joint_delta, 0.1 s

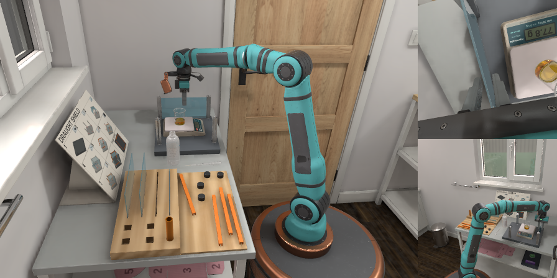R joints 18 13 89 0 78 -44, 747 -229 916, 0 0 -100, -43 91 0, 20. Base. Camera 154 1159 1572, 27 -82 -50, -95 -33 2

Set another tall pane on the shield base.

R499499492500510501500 B500500500
